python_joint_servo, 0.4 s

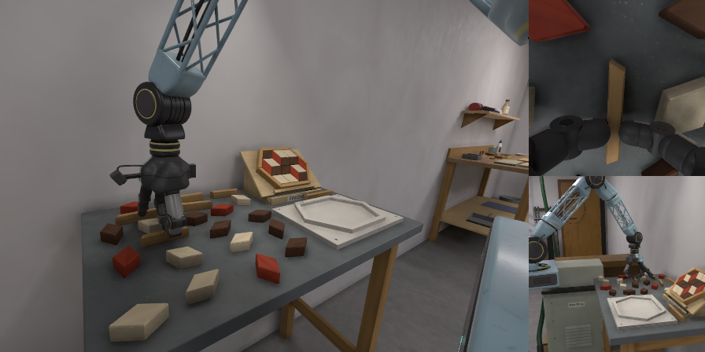R joints -5 38 8 107 -9 35 27, 689 130 25, 0 -1 -100, 99 -13 1, 6, tips 0 -18 158, 30 118 162, 0 12 160, -30 118 162. Torso joints 506. Base. Camera 183 343 295, 68 -69 -24, -70 -71 7
arm.servo_j([-0.094, 0.666, 0.145, 1.867, -0.165, 0.616, 0.471])
arm.gripper.move(0.006)
arm.move_thumb(0.000, -0.018, 0.158)
arm.move_index(0.030, 0.118, 0.162)
arm.move_middle(0.000, 0.012, 0.160)
arm.move_ring(-0.030, 0.118, 0.162)
torso.move(0.506)
base.move(0.000, 0.000, 0.000)

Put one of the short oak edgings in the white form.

arm.servo_j([-0.085, 0.627, 0.152, 1.871, -0.152, 0.648, 0.465])
arm.gripper.move(0.000)
arm.move_thumb(0.000, -0.014, 0.156)
arm.move_index(0.030, 0.105, 0.171)
arm.move_middle(0.000, 0.005, 0.157)
arm.move_ring(-0.030, 0.105, 0.171)
